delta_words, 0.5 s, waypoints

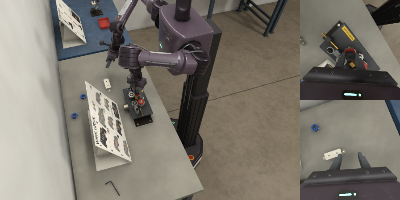R -296 1104 1230, -44 90 -4, -9 0 100, 51. L -83 1119 985, 0 100 1, 90 0 -44, 29. Base. Camera 1224, 0 77 63, 100 0 0

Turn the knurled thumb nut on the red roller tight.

R right 0 tipaway 0 L right 1 away 1 cw 3 open 14 B500500500
